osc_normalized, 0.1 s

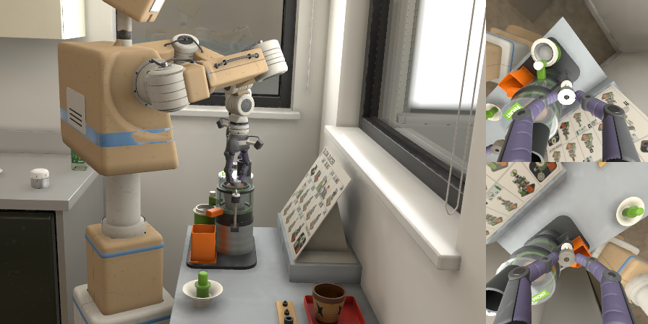R 345 -60 1039, 0 0 -100, -93 -38 0, 23, tips 0 -20 146, 0 19 146. L 440 114 1040, 0 0 -100, 92 38 0, 23, tips 0 19 146, 0 -20 146. Base. Camera -472 -1448 1525, 50 83 -26, 86 -51 4

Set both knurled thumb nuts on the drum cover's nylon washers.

[0.002, 0.002, -0.017, 0.000, 0.000, 0.000, 0.87, 0.000, 0.000, 0.000, 0.000, 0.000, 0.000, -0.004, -0.001, -0.020, 0.000, 0.000, 0.000, 0.87, 0.000, 0.000, 0.000, 0.000, 0.000, 0.000, 0.000, 0.000, 0.000]
